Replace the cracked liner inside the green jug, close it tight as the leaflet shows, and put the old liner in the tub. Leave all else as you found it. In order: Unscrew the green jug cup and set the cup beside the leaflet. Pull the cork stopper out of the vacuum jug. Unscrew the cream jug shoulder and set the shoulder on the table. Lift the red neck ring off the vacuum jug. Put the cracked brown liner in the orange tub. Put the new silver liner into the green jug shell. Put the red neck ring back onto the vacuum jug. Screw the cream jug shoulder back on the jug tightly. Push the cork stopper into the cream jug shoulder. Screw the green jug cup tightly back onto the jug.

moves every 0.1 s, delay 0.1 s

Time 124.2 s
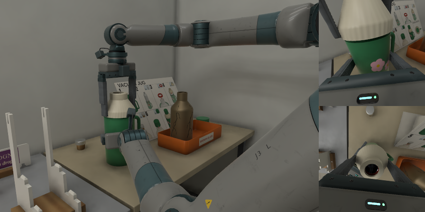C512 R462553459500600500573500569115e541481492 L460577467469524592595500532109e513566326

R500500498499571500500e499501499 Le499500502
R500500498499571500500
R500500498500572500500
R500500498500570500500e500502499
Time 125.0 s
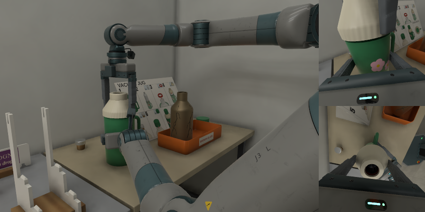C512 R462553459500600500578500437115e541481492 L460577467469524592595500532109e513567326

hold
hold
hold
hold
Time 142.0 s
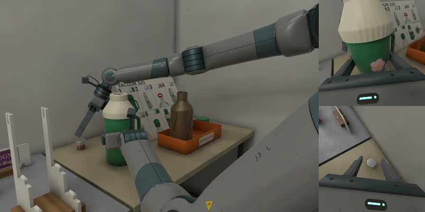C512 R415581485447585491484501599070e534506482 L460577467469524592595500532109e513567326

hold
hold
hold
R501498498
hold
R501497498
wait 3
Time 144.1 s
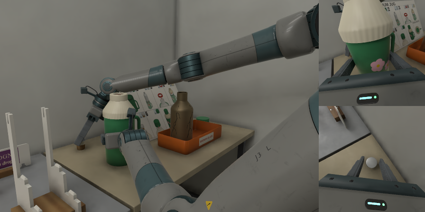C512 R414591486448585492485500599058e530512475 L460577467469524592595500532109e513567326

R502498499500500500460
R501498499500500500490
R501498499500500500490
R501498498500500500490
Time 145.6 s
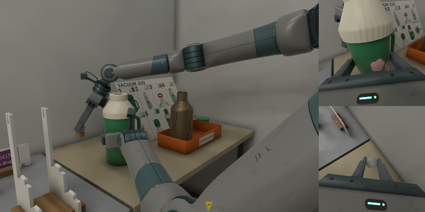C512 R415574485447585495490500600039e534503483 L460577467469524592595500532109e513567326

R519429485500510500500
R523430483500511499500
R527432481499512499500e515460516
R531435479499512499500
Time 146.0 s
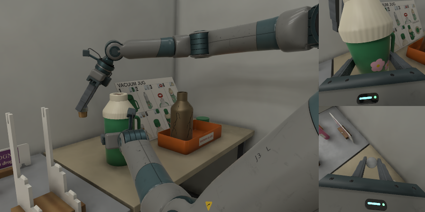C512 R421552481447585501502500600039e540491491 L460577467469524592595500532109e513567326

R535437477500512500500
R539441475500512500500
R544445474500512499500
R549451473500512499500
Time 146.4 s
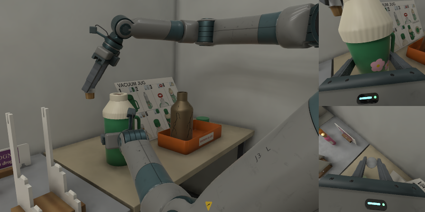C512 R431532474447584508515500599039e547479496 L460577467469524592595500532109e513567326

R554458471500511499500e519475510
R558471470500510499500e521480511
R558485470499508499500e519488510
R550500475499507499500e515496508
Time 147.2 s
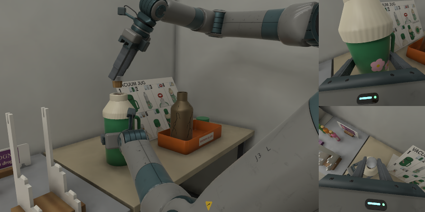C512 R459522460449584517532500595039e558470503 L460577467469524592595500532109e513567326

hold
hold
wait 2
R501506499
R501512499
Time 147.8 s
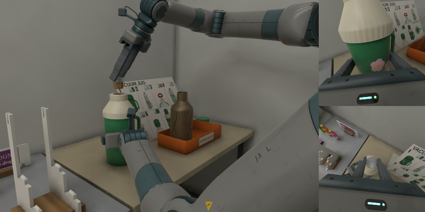C512 R460523460450585517532500595039e558470503 L460577467469524592595500532109e513567326

R501517500
R501518500
R501517499
R501516499
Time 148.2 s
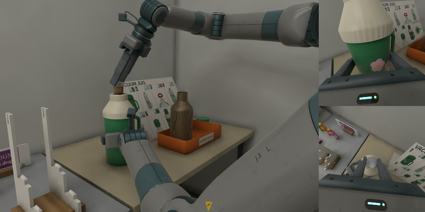C512 R460527460450585517532500595039e558473503 L460577467469524592595500532109e513567326

R501513499500500500500
R501511498
R501507498
hold
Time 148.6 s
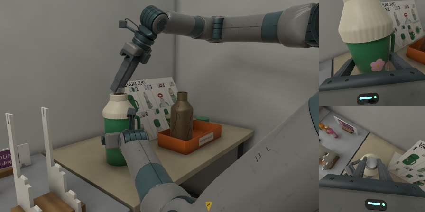C512 R460532460450585517532500595039e558476504 L460577467469524592595500532109e513567326

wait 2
R501502499
R500505499
R500508499
R500511499
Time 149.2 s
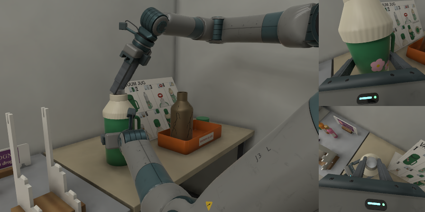C512 R460533460449585517532500595039e558476504 L460577467469524592595500532109e513567326

hold
hold
hold
R501507499
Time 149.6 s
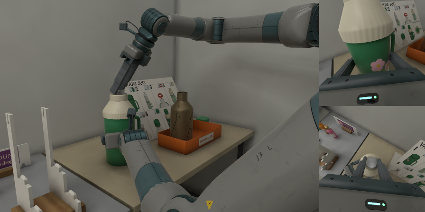C512 R460533460449584517532500595039e558477504 L460577467469524592595500532109e513567326

R501503498
R501499498
R501496498
hold
hold
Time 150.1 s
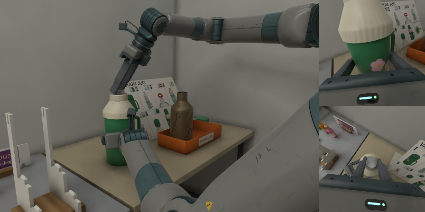C512 R460533460450585517532500595039e558477504 L460577467469524592595500532109e513567326

hold
R501496498500500500521
hold
R502496498
hold
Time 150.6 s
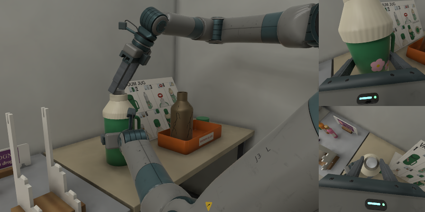C512 R460533460450585517532500595060e558476503 L460577467469524592595500532109e513567326

R501497499
R501488500e499493499
R503478502500500499500e502485500
R511473511501500498500
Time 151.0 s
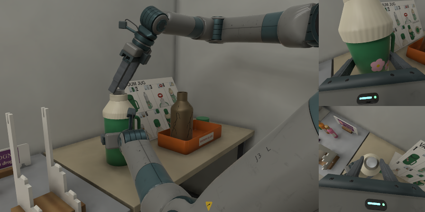C512 R460532460450585517532500595060e558476504 L460577467469524592595500532109e513567326

R522477523502499497503
R534487537503499495500
R543497547503498493503
R549506553504498492500
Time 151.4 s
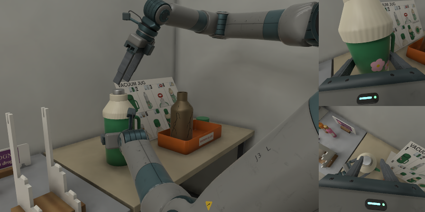C512 R465525466452586518531498595063e564471506 L460577467469524592595500532109e513567326

R551512555504498491503
R552517555504497490500e550505515
R551520554503497489503
R551521553503496488500
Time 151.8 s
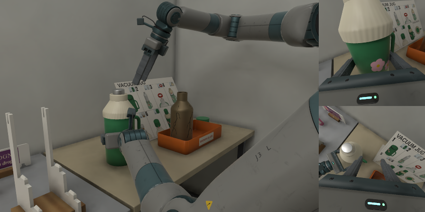C512 R480528484459589520528491595069e581473512 L460577467469524592595500532109e513567326

R552523553502496488504
R552524553501496487500
R552525553501496487503
R551526552500495488500
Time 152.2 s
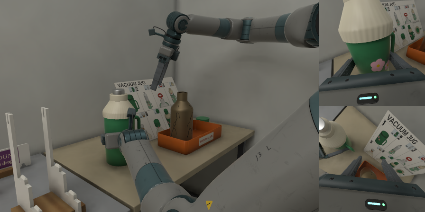C512 R496535501470593521522486596076e596476516 L460577467469524592595500532109e513567326

R551527551499495488504
R551527550498495489500
R551527550497494489504
R550528549497494490500
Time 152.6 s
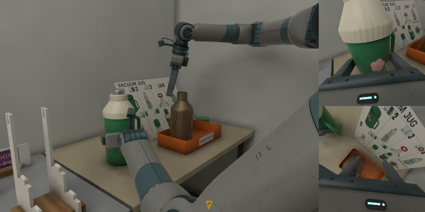C512 R512544518482597518515484598083e609479517 L460577467469524592595500532109e513567326

R550529549496494491503
R549530549495495492500
R549530548495495493503
R549531548495495493500
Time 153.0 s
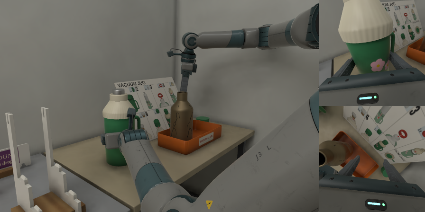C512 R527554534491599513507488599090e619482516 L460577467469524592595500532109e513567326

R548532548495495494500e511503499
R547533547495495495500e507503500
R546534547495496496504e503503500
R545535545496496497500
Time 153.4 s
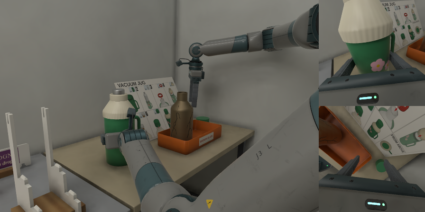C512 R542564550497600506500494600093e623483516 L460577467469524592595500532109e513566326

R542533542496497498500
R534528534
R525521525499498499500
R514512514
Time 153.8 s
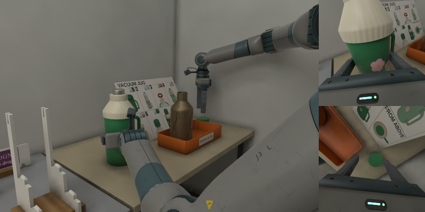C512 R556576564500600500496500600097e623485516 L460577467469524592595500532109e513567325

R507505506
hold
R501499499500500500500
hold
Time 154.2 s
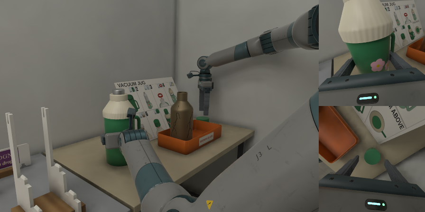C512 R559579567500600500495500600097e622486516 L460577467469524592595500532109e513567326

hold
R500508499
R499517500
R499528500
R499534500501500501500
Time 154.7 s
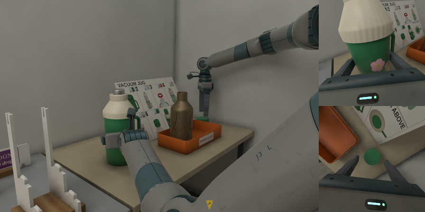C512 R559581567500600499495501600097e621487516 L460577467469524592595500532109e513567326

R500535499
R501533499501500501491
R501526499
R501519499
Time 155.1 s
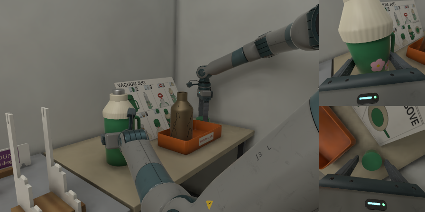C512 R558592568500600500495500600095e618490516 L460577467469524592595500532109e513567325

R500511499
hold
hold
hold
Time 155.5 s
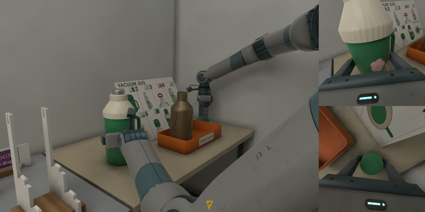C512 R558598568500600500495500600088e616492516 L460577467469524592595500532109e513567325

R501498498500500500460
R501498498500500500460
R501498499500500500460
R501498499500500500490
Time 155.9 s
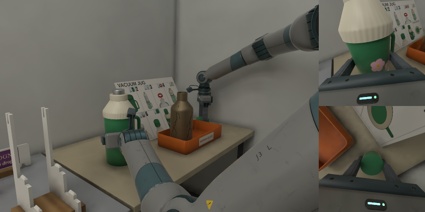C512 R558598568500600500495500600071e616492516 L460577467469524592595500532109e513567326

R500498499500500500490
R500498499500500500490
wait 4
R501490498500499500500
R500479497500498500500
R498463494500493500500
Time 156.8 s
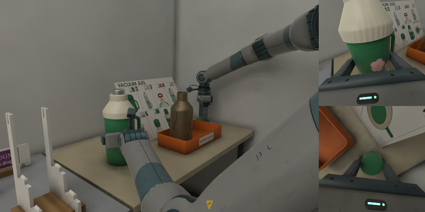C512 R558597568500600500495500600070e616492516 L460577467469524592595500532109e513567326

R494450488500487500500
R489442480500480500500
R484439473500475500500
R478440467500471499500
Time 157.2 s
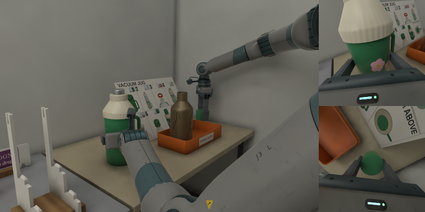C512 R557584565499600500483500599070e621488516 L460577467469524592595500532109e513567325

R474443462500468499500e502487501
R471446459500465499500
R469449456499463500500
R467452454499461500500
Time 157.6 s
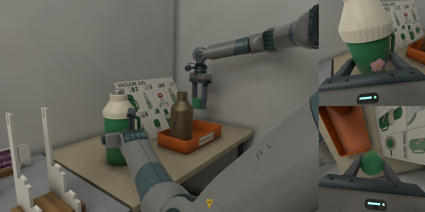C512 R549566554500600500452500588070e624484516 L460577467469524592595500532109e513566326

R465454453499460500500
R464457452500458499500
R463459451500456499500e472489502 Le499500502
R461460450500455500500
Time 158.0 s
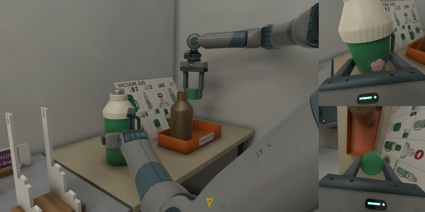C512 R538552540500600500419500559070e620481516 L460577467469524592595500532109e513566326

R460462450499455500500
R459464450499454500500
R458466450500454500500
R457467449500453500500e453485497
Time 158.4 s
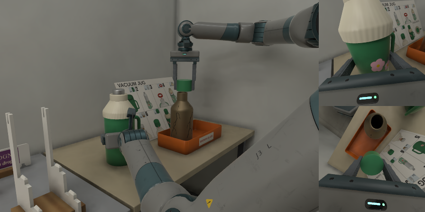C512 R526540525500600500401500513070e610477517 L460577467469524592595500532109e513566326

R456469449500454500500e451484495
R455471449500454500500e449485493
R454473449500455500500e445484490
R453475448500456500500
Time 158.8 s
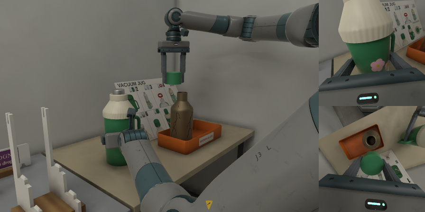C512 R512530509500600501407501462070e596473515 L460577467469524592595500532109e513567326

R452477448499457500500
R451480448500458500500
R450482448500459500500
R450486448500461500500e442490476
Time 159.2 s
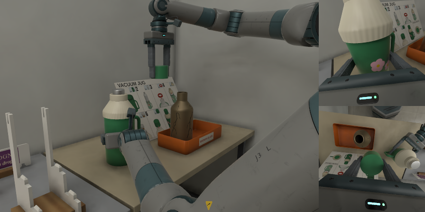C512 R496523493501600500435501424070e578468511 L460577467469524592595500532109e513567326

R449489448500464500500e440492472
R449495448499466501500e442493470
R449501448500469501500
R451508451500472501500
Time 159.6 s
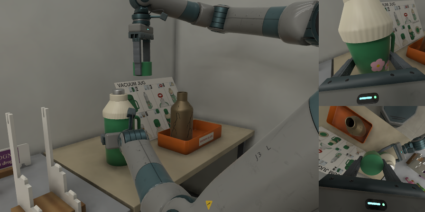C512 R480520477501600501472501404070e559465503 L460577467469524592595500532109e513567326

R456513455500476501500
R466515464500482501500
R477515474500488501500
R488509485
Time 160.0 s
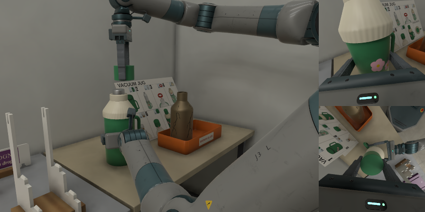C512 R466523462501600500500500400070e544466493 L460577467469524592595500532109e513566326

hold
R499501496500499500500
hold
hold
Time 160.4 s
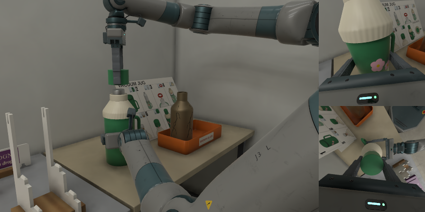C512 R462526459500600500505500400070e541468491 L460577467469524592595500532109e513566326

hold
R500506500
R500513500
R500523500e498511500
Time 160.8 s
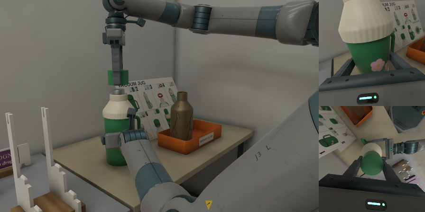C512 R462526459500600500506500400070e541468490 L460577467469524592595500532109e513566326

R500527499e500512501
R500526499
R501521499
R501515499
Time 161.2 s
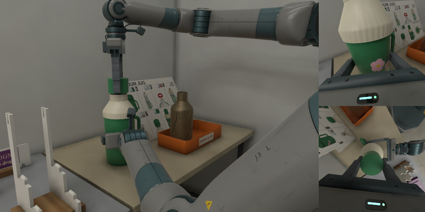C512 R462534459501600500505500400070e541471491 L460577467469524592595500532109e513567326

R501511499
hold
hold
hold
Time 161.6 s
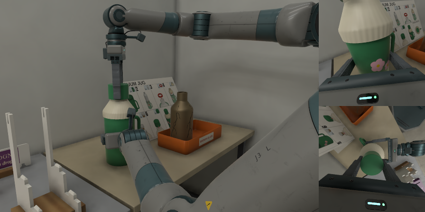C512 R462539459500600500505500400070e541474491 L460577467469524592595500532109e513567326

hold
hold
R500499499501512500500
R500499499501526500500
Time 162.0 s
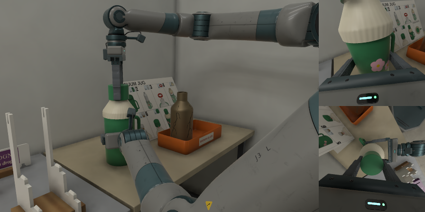C512 R462539459500600500505500400070e541474491 L460577467469524592595500532109e513567326

R500499499501544501500
R501499499501557501500e497499498
R501499499501566501500
R500499499501570501500e498496498
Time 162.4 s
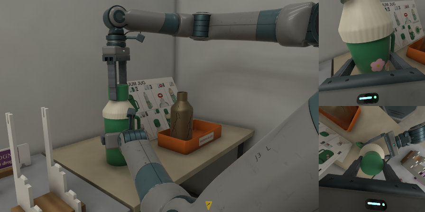C512 R462539459500600500468500405070e541474491 L460577467469524592595500532109e513567326

R500499499501571500500
R500499499501572500500
R500499499501572500500e499496498
R501499499501572500500
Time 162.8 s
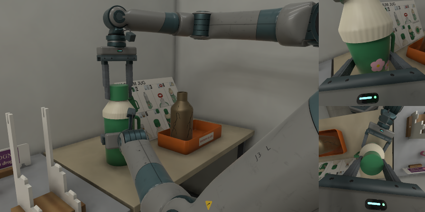C512 R462539459500600500411500455070e541473491 L460577467469524592595500532109e513567326

R501499499501572500500
R501499499501572500500
R500499499501572500500e497497497
R500499499501572500500
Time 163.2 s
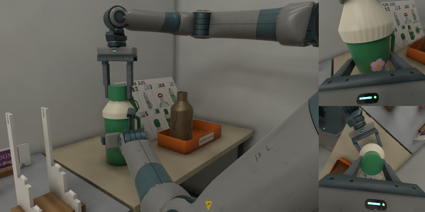C512 R462539459500600500405500531070e541472491 L460577467469524592595500532109e513567326

R500500499501572500500
R501500499501572500500e497496497
R501500499501572500500
R501500499501572500500
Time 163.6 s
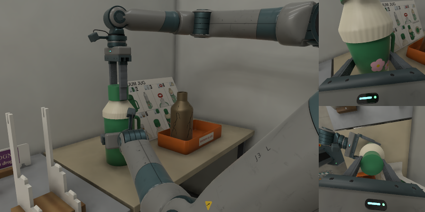C512 R462539459500600500455500589070e541471491 L460577467469524592595500532109e513567326

R501500499501572500500
R500500499501572500500e497498497
R500500499500571500500
R500500499500572500500e495496496
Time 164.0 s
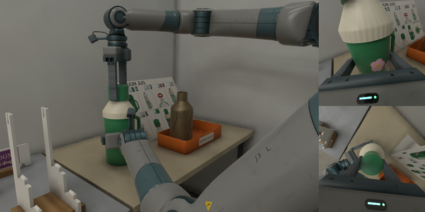C512 R462540459500600500532500595070e541470491 L460577467469524592595500532109e513567326

R500500499500572500500
R501500499500572500500
R501500499500572500500e497496497
R501500499500572500500
